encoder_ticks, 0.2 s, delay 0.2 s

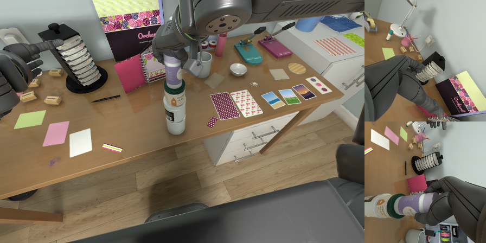R joints 123 42 -98 128 77 -67 34, 448 -64 300, 33 -23 -92, 61 79 2, 33, tips 12 18 104, 18 65 105, 3 62 105, -11 57 103, -23 60 92. L joints 128 65 -115 142 -140 81 10, 504 213 340, 86 -46 -24, -37 -86 34, 81, tips 13 10 103, 18 -89 104, 3 -89 105, -11 -90 102, -24 -88 86. Torso joints 629. Camera 122 -14 536, 54 -12 -83, -21 -98 0
3444,2529,937,3509,2928,1291,2430,33,12,18,104,18,65,105,3,62,105,-11,57,103,-23,60,92,3509,2785,738,3666,455,2968,2167,81,13,10,103,18,-89,104,3,-89,105,-11,-90,102,-24,-88,86,629

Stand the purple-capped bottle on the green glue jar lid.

3446,2529,938,3508,2931,1290,2427,45,12,9,104,18,73,105,3,70,106,-11,66,103,-23,68,92,3509,2785,738,3666,455,2968,2167,81,13,10,103,18,-89,104,3,-89,105,-11,-90,102,-24,-88,86,629
